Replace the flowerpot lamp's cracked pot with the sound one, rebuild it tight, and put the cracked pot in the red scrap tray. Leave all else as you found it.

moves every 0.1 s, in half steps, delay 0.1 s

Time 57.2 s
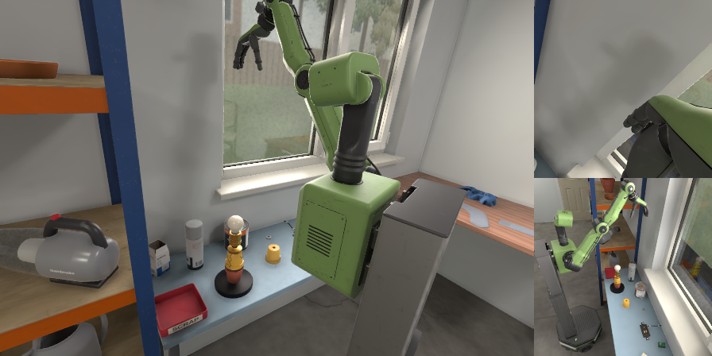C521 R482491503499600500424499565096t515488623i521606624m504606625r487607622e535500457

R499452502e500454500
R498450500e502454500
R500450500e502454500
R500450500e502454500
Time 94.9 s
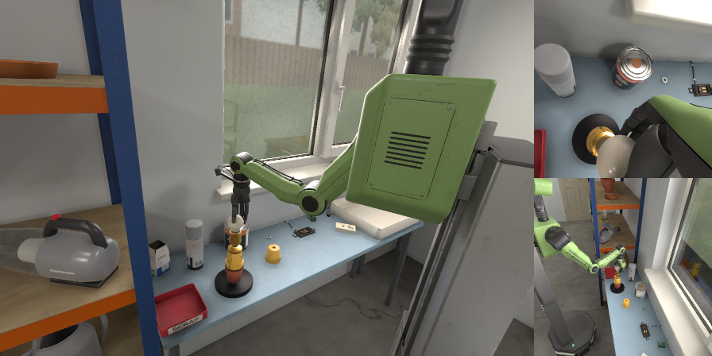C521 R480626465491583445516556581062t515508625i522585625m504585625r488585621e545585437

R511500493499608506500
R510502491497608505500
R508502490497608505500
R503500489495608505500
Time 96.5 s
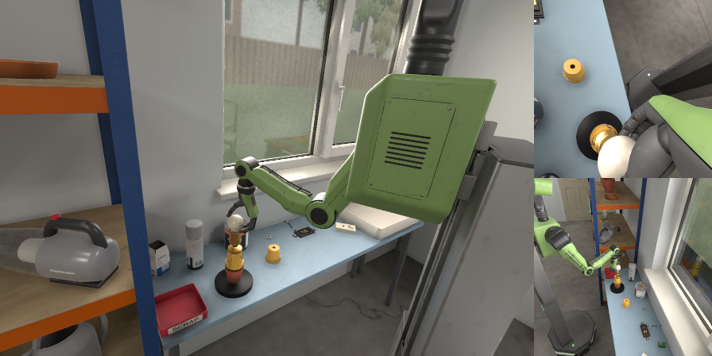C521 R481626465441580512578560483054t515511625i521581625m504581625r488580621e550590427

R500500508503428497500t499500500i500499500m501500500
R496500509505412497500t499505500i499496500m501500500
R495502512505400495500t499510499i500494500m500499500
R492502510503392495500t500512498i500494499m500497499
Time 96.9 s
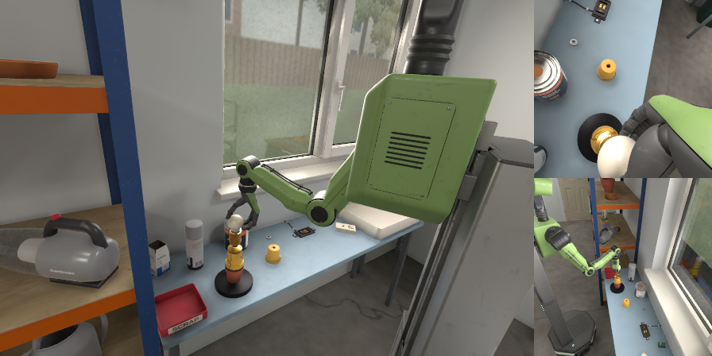C521 R481626465444581481576559529054t516511625i521580625m504580625r488576621e550590430

R492502508502390493500
R492502508501392494500t500512499i500493499m500495499r500498500
R489502507499392494500
R489504505499390494500
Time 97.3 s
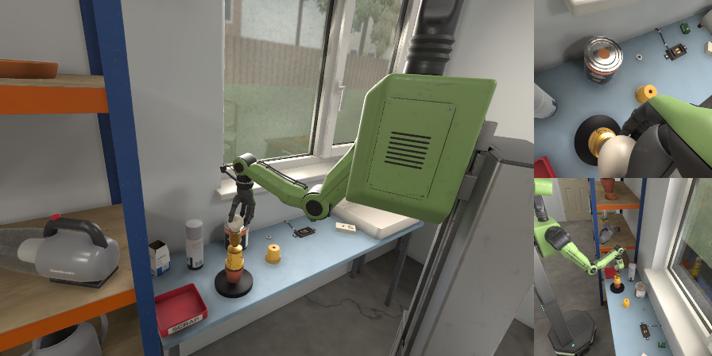C521 R480627465477583449535556575052t516512624i521579625m504579625r488575621e547587435

R490504502497390497500
R489504498497388497500
R491504496495388497500
R492504494496388499500
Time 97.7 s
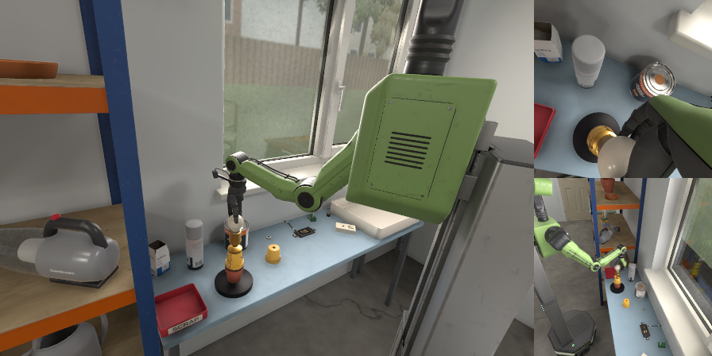C521 R479627465524581447471558576052t516511624i521578625m504578625r488574621e541582438

R494504491496386499500
R496504491494386501500
R497502488494386501500
R499502488495386503500t497513499i499495500m500498500
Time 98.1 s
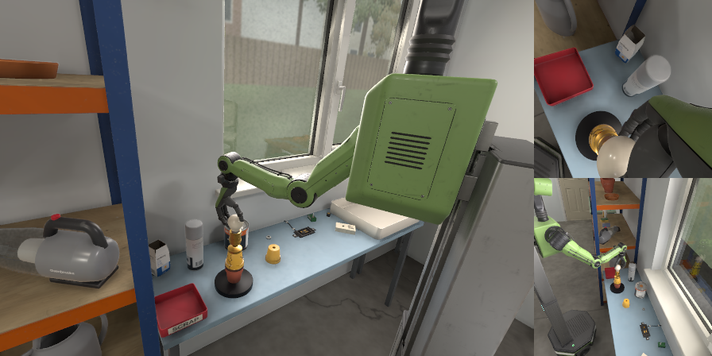C521 R479627464556580480425560529052t517511624i521578625m504578625r488574621e535579438

R503504487495384503500
R505504488497384505500
R508504490497386505500
R510504491497388505500
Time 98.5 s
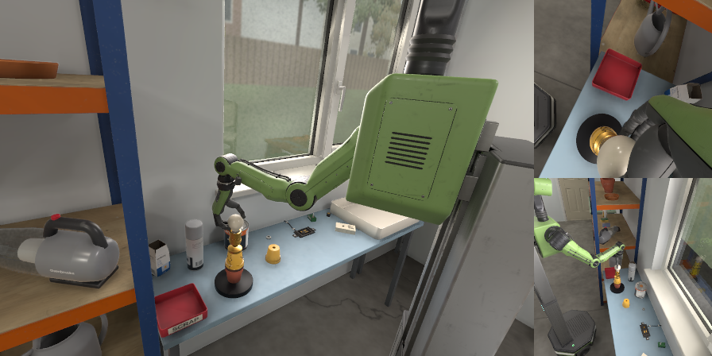C521 R479626463552582526428558462052t517512625i521579625m504578625r488574621e534579433

R511504495499388504500
R512504497499388506500
R512506497501388506500
R512506499501390506500
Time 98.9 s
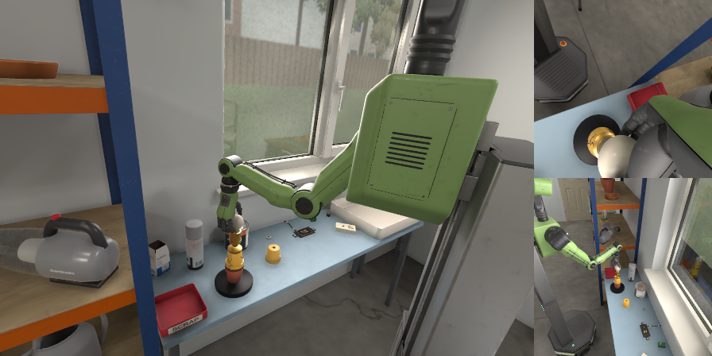C521 R480626463514583554477556420052t516512624i521579626m504579625r488574621e538584429

R511506502503390505500
R511506503503392503500
R510506506505396503500
R506506507504414501500
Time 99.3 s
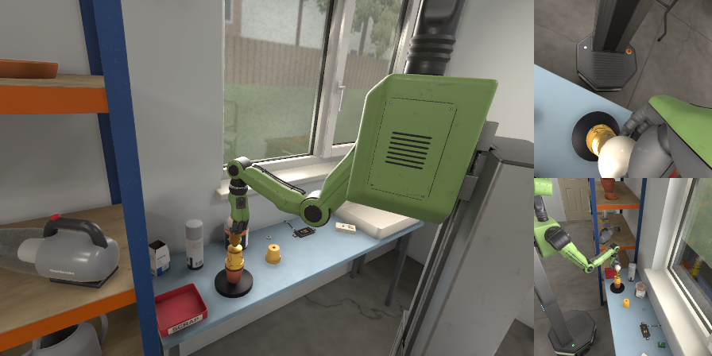C521 R481626464468581549538558428052t515512624i521579625m504579625r488574621e544588426

R503504505504436499500
R501504504502466500500
hold
R500504500500498500500
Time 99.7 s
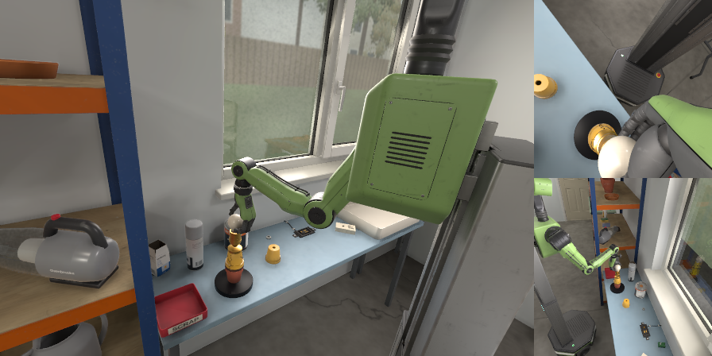C521 R481626464451580534562560449052t515512625i521578625m504579625r488574621e547589426

hold
hold
R498504499500504500500t499510499i500496499
R498502499500508500500t500503500i500499500m500499500
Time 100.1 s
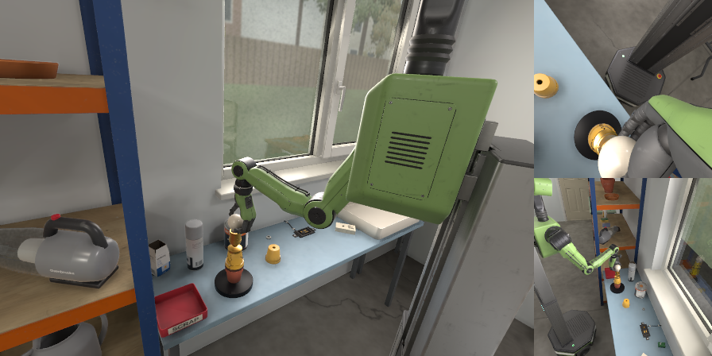C521 R481626464451580534562560449052t515512625i521578625m504579625r488574621e547589426

R497500497500518500500t500499500i500501500m500501500r500501500
R497498497498530500500t500498500i500502500m500502500r500503500
R495498495498552499500t500497500i500503500m500504500r500504500
R492496494496572499500t500496500i500504500m500505500r500505500
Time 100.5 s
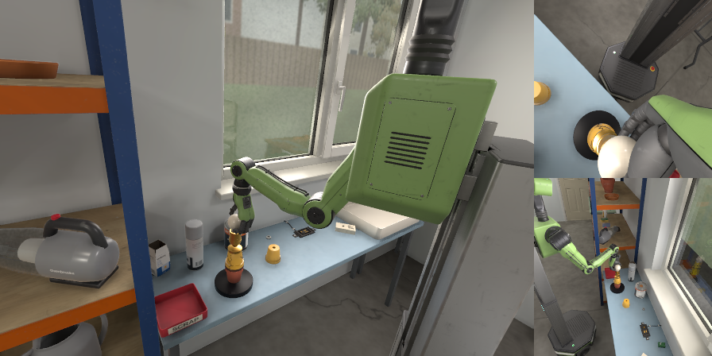C521 R481626464458581541553559439055t514510624i521580625m504581625r488576621e547589426

R490496492495590497500t500497500i500506500m500505500r500510500
R488498493495602497500
R486500495497606495500t501500500
R487500499497610495500
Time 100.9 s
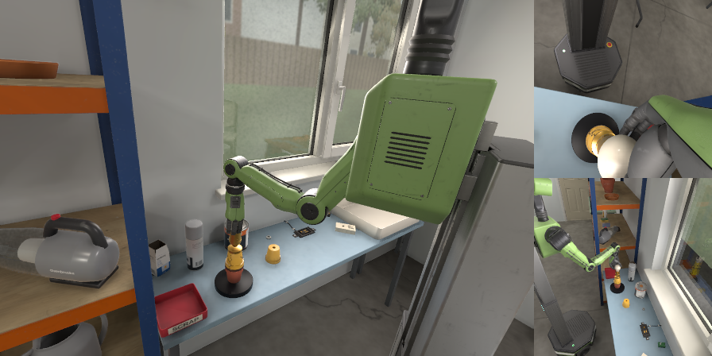C521 R480626464493583556504556417064t514507625i521586625m504586625r488585621e542586426

R488500501499610494500
R488500503499612494500
R488500503501612494500
R489500507501612496500i500499500
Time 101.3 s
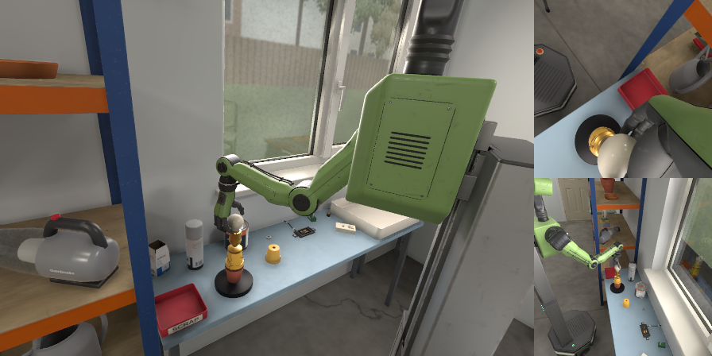C521 R480626464539582541445557439064t515507625i521587625m504586625r488586621e536582430

R492500508503612495500
R494500510503614495500
R497500511503614497500
R501500512506614499500
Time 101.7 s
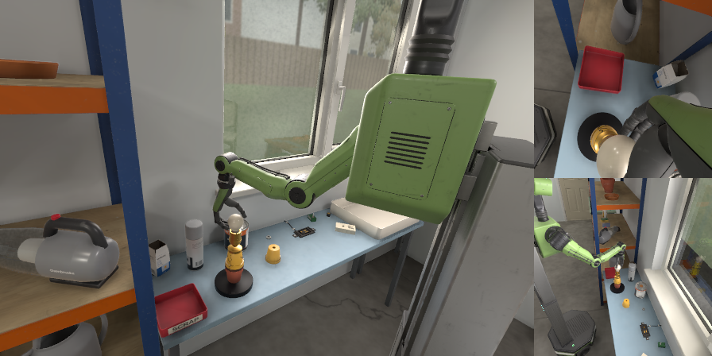C521 R479626464560580499420560499064t515507624i521586625m504586625r488586621e533579435

R505500511506614499500
R507500511506614499500
R509500510506614501500
R510498508507614502500
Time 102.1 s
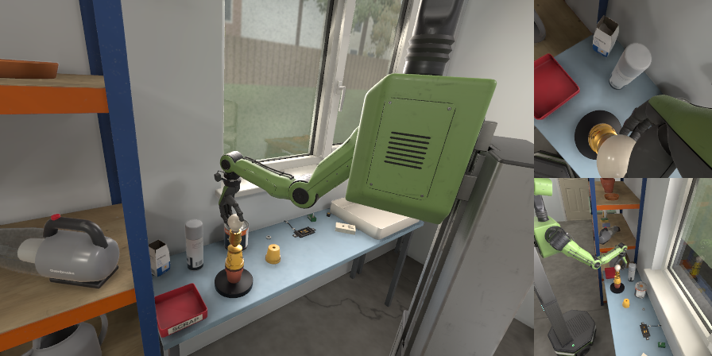C521 R479626465542580458447559561064t515507624i521586625m504586625r488586621e537580438

R514500505505612503500
R513500503505610503500
R513500501503610503500
R512500499503610505500
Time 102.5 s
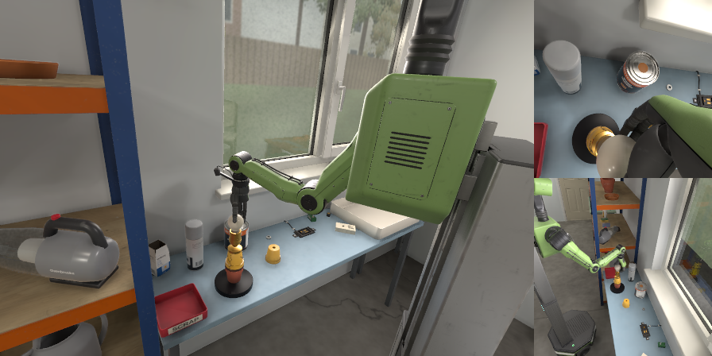C521 R480626465497583444508556582064t515507625i521586625m504586625r488586621e543584437

R511500495501610506500
R511500493499608506500
R510500491499608504500
R508500490497608505500
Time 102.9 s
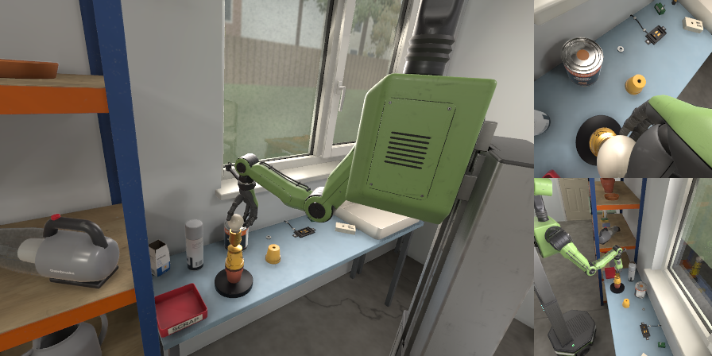C521 R481626465455582465562557553064t515507625i521586625m504586625r488586621e549588434

R503500489495608505500
R502502489495604503500
R502502491495586503500
R501500494496562501500
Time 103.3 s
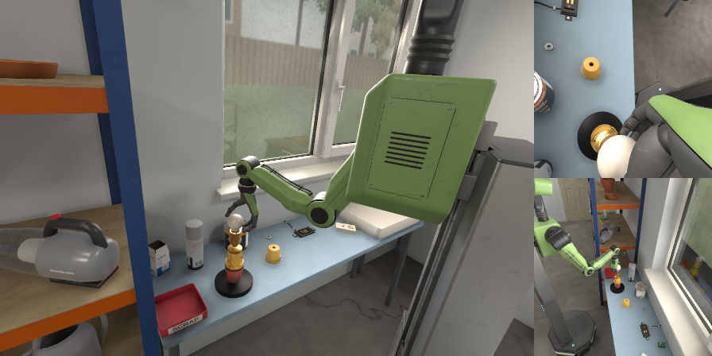C521 R481626465440580504580560494064t515507625i521586625m504586625r488586621e550590429

R499500496498534500500
hold
hold
hold
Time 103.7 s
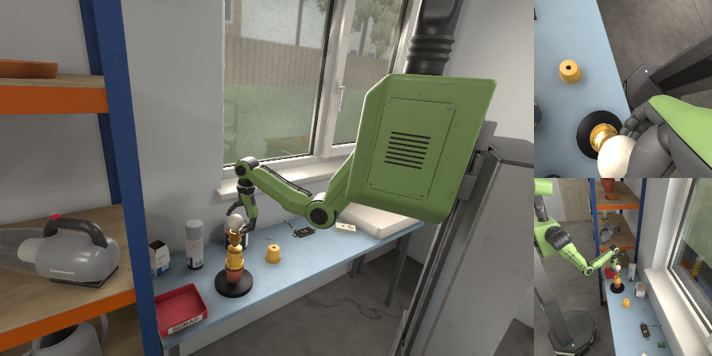C521 R481626465442579516576561477064t515507625i521586625m504586625r488586621e550590427

R500500500500498500500t500505500i500495500m500495500r500495500
R500500502500494500500
R500500502502484500500i500495500m500495500r500495500
R501498504501470498500t500504500i500495500m500495500r500495500
R501500506503448497500t500504500i500495500m500495500r500495500
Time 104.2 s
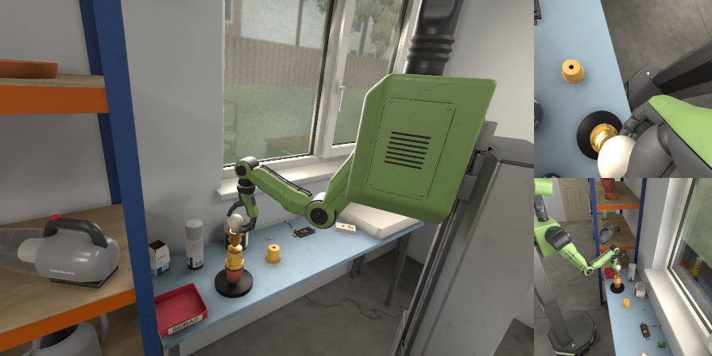C521 R481626465441580513577561481055t515511625i521581625m504581625r488582621e550590427

R500500508503428497500t499499500i500499500m500498500r500495500
R496500509503412497500t499504500i500499500r500496500
R495500512503400495500t499509499i500497499
R492500510503392495500t499513498i500494499m500498499
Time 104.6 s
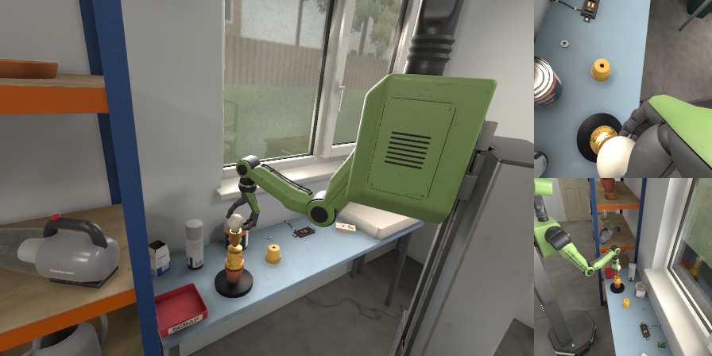C521 R481626465443581486578559521054t516510625i521580625m504579626r488576621e550590430

R490502509503392495500t500512499
R490502509501392494500t499513499i499493500m501495499r500498500
R489502507499390494500
R488504503499390494500
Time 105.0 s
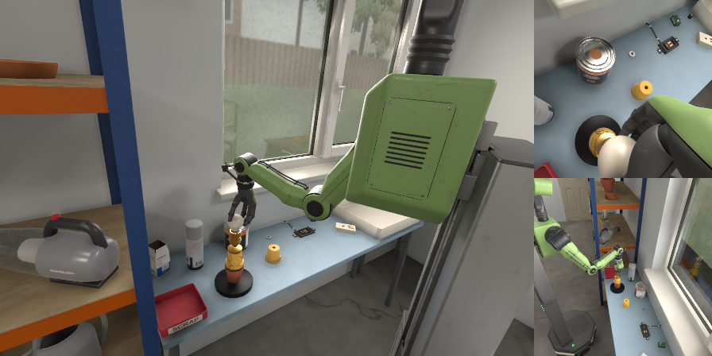C521 R480626466472583452542556572052t516512624i521579625m504579625r488575621e547587435

R488504501497390497500
R489504498495388497500
R491504496495388497500
R492504494496388499500
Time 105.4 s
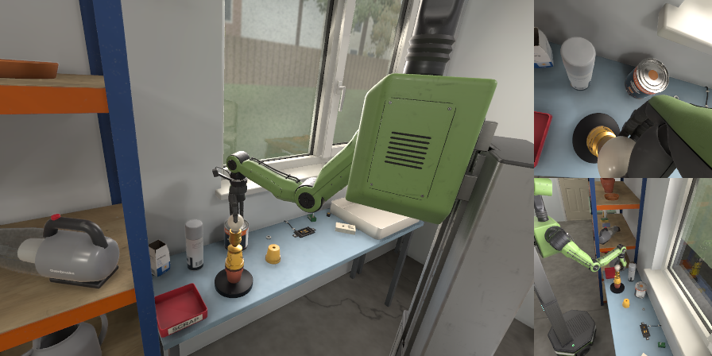C521 R479626465519582446479558579051t515512624i521578625m504578625r488573621e541582438

R494504491494388499500
R495504489494386499500
R497504488494386501500m500498500
R501504487495386503500
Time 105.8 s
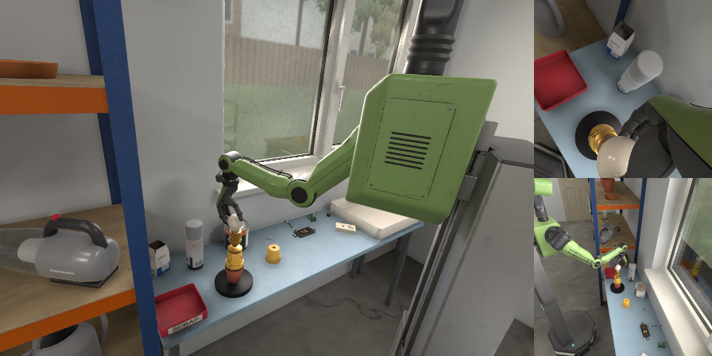C521 R479626465554580474429560536051t517511625i521578625m504578625r488573621e535579438

R503504487495386503500
R505504488497384503500
R508504490497386505500
R510504491497388505500
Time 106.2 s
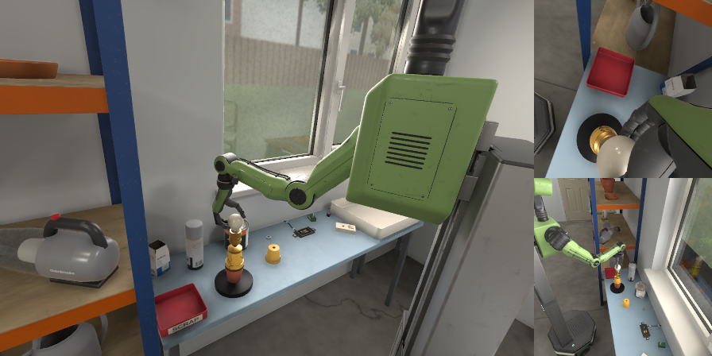C521 R479626464555581520425558470051t517512625i521578626m504578625r488573621e534579434

R513504493499388504500
R513504495499388506500
R514506497499388506500
R513506501501390506500
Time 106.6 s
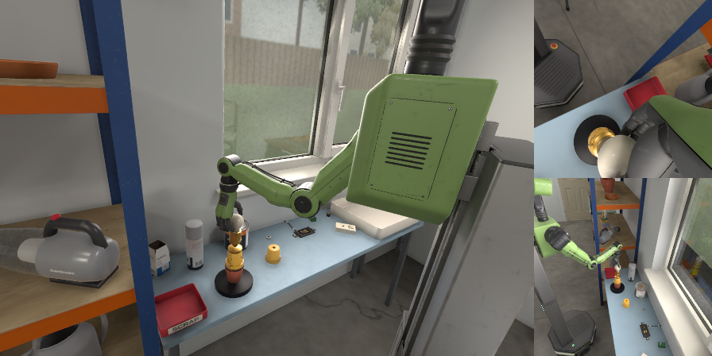C521 R480626464520583552469556423051t516513624i521579626m504579626r488573621e538583429

R513506503503390505500
R512506505503390503500
R508506506504396501500
R506506507504414501500
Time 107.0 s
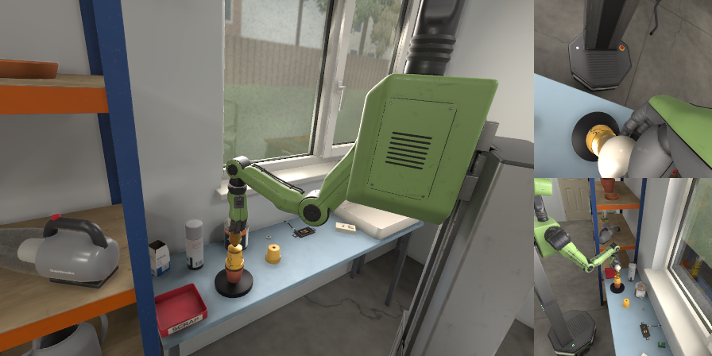C521 R481626464473582551531558425051t515512624i521579626m504579626r488573621e544588426

R504506507504436501500
R501506504502466500500
hold
hold
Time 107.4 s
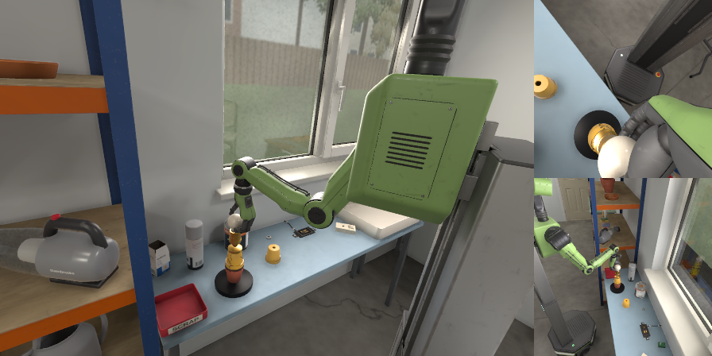C521 R481626464451580535562560449052t515512625i521579625m504579625r488573621e547589426

R500504500500502500500t499510499i500495499
R500502500500506500500t500503500i500498500m500499500
R498500499500518500500t500499500i500501500m500501500r500501500
R497500497498530500500t500498500i500503500m500502500r500503500
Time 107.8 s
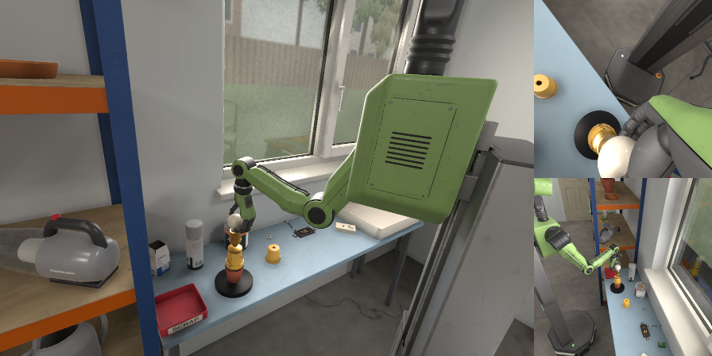C521 R481626464452580535562559448052t515511624i521579625m504579625r488573621e547589426

R495498495498552499500t501497500i500504500m500504500r500504500
R492496494496572499500t501496500i500504500m500505500r500505500
R490496494495590497500t500497500i500505500m500505500r500511500
R488498495495602497500
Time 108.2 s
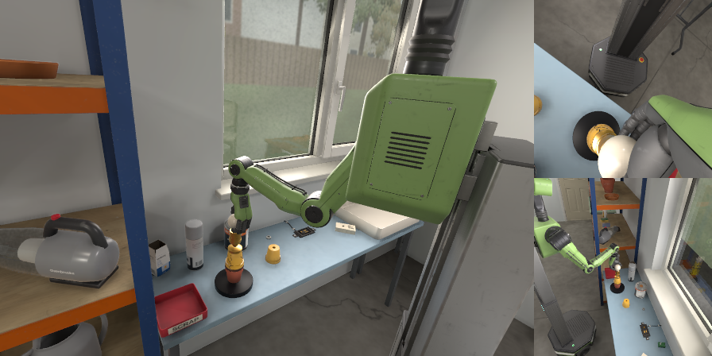C521 R481626464467581548540558429059t516508625i521583625m504583625r488577621e545588426

R486500495497608495500
R487500497497608495500
R485500499499610494500
R486500503499612494500
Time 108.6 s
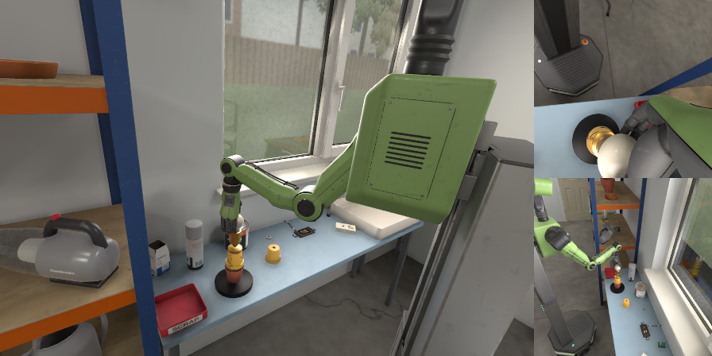C521 R480626464511583554480556419064t515507625i521586625m504586625r488586621e538584428

R489500505501612494500
R491500506501612496500
R492500508503612495500
R494500510503614495500
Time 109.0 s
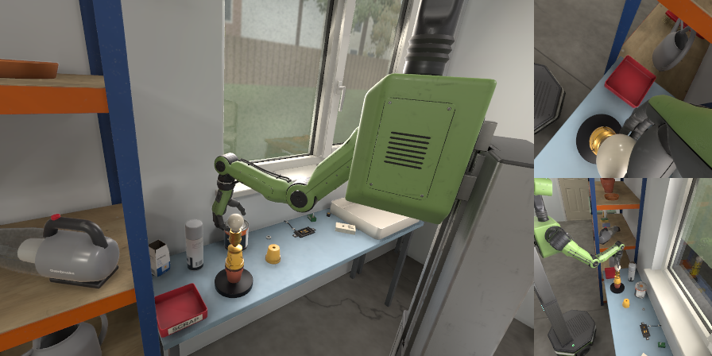C521 R479626464551581528430558458064t515507625i521586625m504586625r488586621e534580433

R497500511505614497500
R501500512506614499500
R505498511506614499500
R507500511506614501500
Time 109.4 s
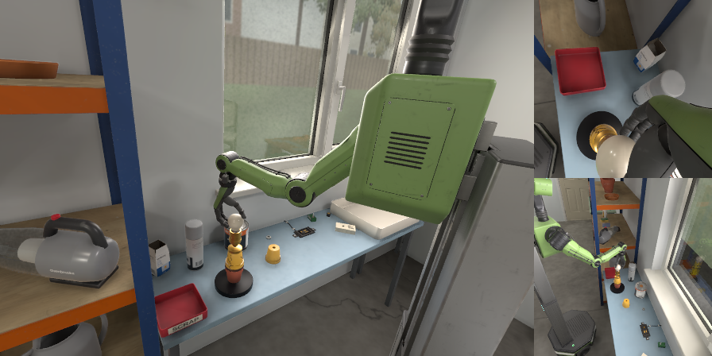C521 R479626465558580482424560525064t515507625i521586625m504586625r488586621e534578437

R509500510506614501500
R510500508506614501500
R512500505505612503500
R513500503505610503500
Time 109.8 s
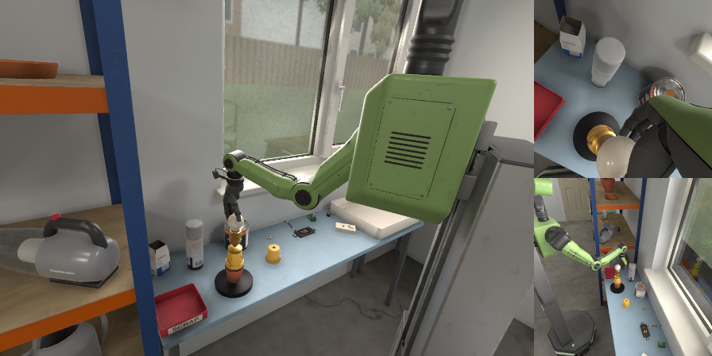C521 R479626465527581448468558575064t515507625i521586625m504586625r488586621e540582439

R515500501503610503500
R514500499503610505500
R513500495501610506500
R511500493499608506500
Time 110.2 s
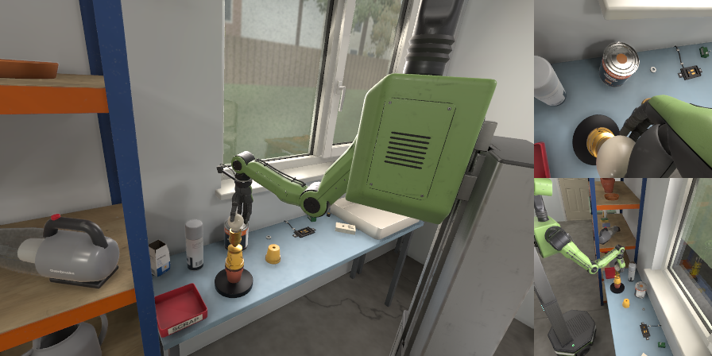C521 R480626466480583448531556577064t515507625i521586625m504586625r488586621e547586436

R508500492499608504500
R506500490497608505500
R503500489497608505500
R503502489495604503500
